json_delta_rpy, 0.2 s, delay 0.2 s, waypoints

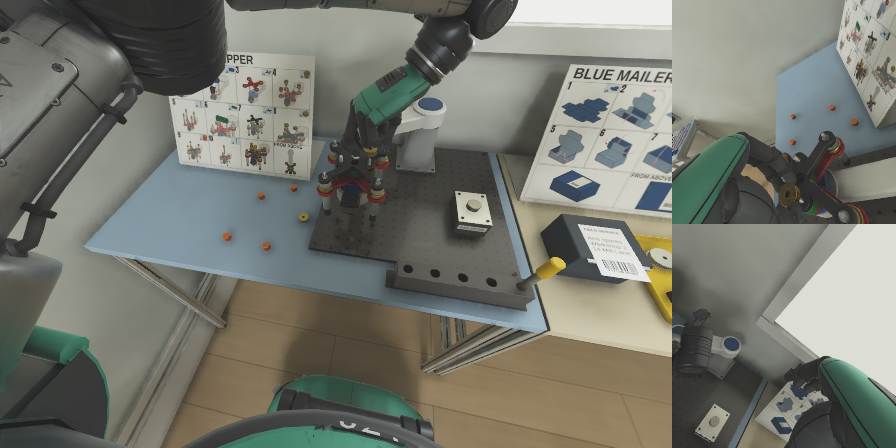R 478 -213 498, 0 -1 -100, 100 0 0, 96, tips 15 -12 123, 21 106 124, 4 106 125, -13 107 122, -28 104 102. L 517 33 210, 0 0 -100, 34 -94 0, 18, tips 16 -30 124, 24 -62 126, 6 -63 125, -10 -42 56, -22 -42 51. Base. Head 11 45. Camera 139 16 481, 59 14 -80, 19 -98 -3

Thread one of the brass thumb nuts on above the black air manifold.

{"right": {"position": {"x": -0.2, "y": 0.0, "z": 0.1}, "rotation": {"roll": 0.3, "pitch": 0.1, "yaw": 0.0}}, "left": {"position": {"x": -0.9, "y": -0.4, "z": -8.4}, "rotation": {"roll": -0.1, "pitch": 0.0, "yaw": -0.4}, "grip": 0.04, "thumb": {"thumb_x": 0.7, "thumb_y": -13.6, "thumb_z": -4.1}, "index": {"index_x": -1.4, "index_y": 7.7, "index_z": -2.2}, "middle": {"middle_x": -0.3, "middle_y": 6.9, "middle_z": -2.8}, "ring": {"ring_x": -0.1, "ring_y": -0.2, "ring_z": -0.1}, "little": {"little_x": 0.4, "little_y": 0.0, "little_z": -0.1}}, "base": {"forward": 0.3, "left": -0.3, "turn_left": 0.0}}
